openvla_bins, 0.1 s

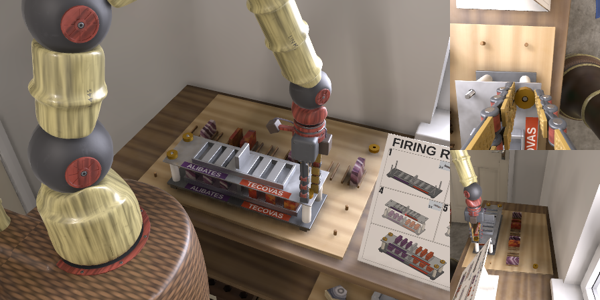R 191 92 1168, 8 77 63, -40 61 -69, 27. Base. Camera 956, -8 -77 -63

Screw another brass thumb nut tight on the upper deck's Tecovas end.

128 128 128 132 161 155 0 128 128 128
